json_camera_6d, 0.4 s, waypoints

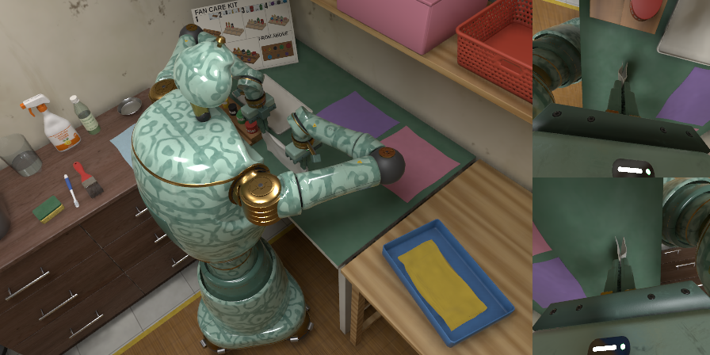R 126 -42 1405, 11 56 82, -80 54 -27, 2. L -7 -174 1531, 20 65 74, 80 -54 26, 3. Base. Camera 1237, -14 -60 -79
{"right": {"position": [0.126, -0.042, 1.405], "rotation": [0.595, 0.627, -0.502, -0.797, 0.542, -0.267], "gripper": 0.002}, "left": {"position": [-0.007, -0.174, 1.531], "rotation": [-0.570, -0.535, 0.623, 0.797, -0.544, 0.262], "gripper": 0.003}, "base": [0.000, 0.000, 0.000]}

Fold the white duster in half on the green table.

{"right": {"position": [0.126, -0.043, 1.405], "rotation": [0.596, 0.631, -0.496, -0.796, 0.544, -0.264], "gripper": 0.002}, "left": {"position": [-0.008, -0.174, 1.530], "rotation": [-0.570, -0.536, 0.623, 0.798, -0.543, 0.263], "gripper": 0.004}, "base": [0.000, 0.000, 0.000]}
